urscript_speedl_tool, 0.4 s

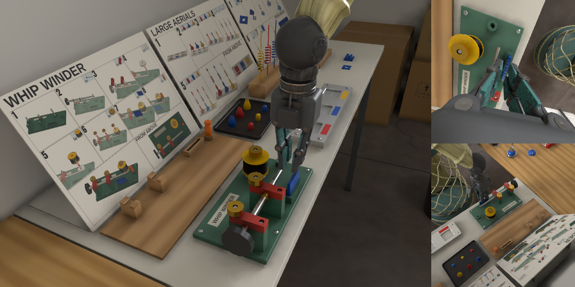R 129 437 606, -1 100 0, 88 1 -47, 14. Camera 537, -3 55 84, 100 5 0

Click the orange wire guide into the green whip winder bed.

speedl(in_tool([0.074, -0.185, -0.043, 0.00, -0.01, -0.07]), a=5)
rq_move(223)
